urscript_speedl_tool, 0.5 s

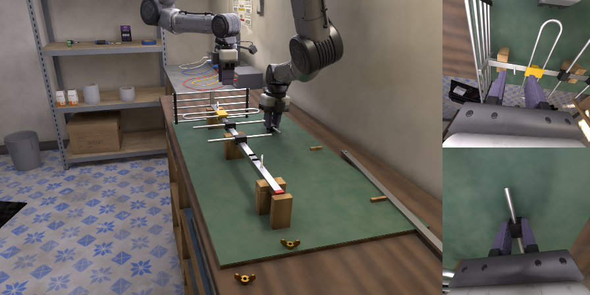R 179 423 1136, -8 100 -3, 94 9 34, 21. L 16 265 1136, 0 100 0, 25 0 -97, 36. Base. Camera 463, 0 41 91, 100 0 0

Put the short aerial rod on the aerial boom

speedl(in_tool([-0.018, -0.025, -0.142, -0.02, 0.02, 0.33]), a=5) # right
rq_move(255) # right
speedl(in_tool([0.000, 0.000, 0.000, 0.00, 0.00, 0.00]), a=5) # left
rq_move(157) # left
set_base([0.000, 0.000, 0.000])
